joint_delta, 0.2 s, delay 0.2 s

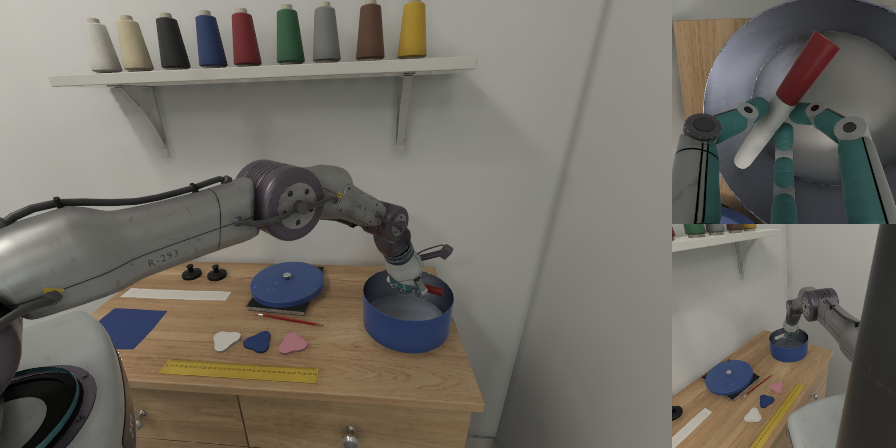R joints -3 78 44 28 168, 679 38 87, 50 3 -86, -83 -26 -49, 15, tips 0 -20 123, 10 6 121, -10 6 122. Torso joints 756. Camera 184 -310 494, 57 72 -39, 77 -63 -3

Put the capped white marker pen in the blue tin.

R501521489493499485t500507497i495497497m506496497
